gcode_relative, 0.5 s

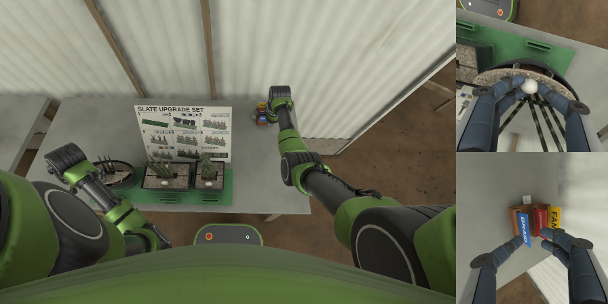R 708 -194 104, 56 0 -83, 83 0 56, 27, tips 0 -23 146, 12 22 147, -12 22 147. L 328 527 196, 11 -5 -99, -14 99 -7, 16, tips 0 16 145, 12 -19 146, -12 -15 146. Base. Camera 96 3 942, 43 1 -90, 2 -100 0

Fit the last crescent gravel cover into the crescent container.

T1 G91 G1 X0.4 Y0.0 Z-2.2
T2 G91 G1 X-0.3 Y-0.1 Z0.2 A0.0 B0.0 C0.0 S1.4
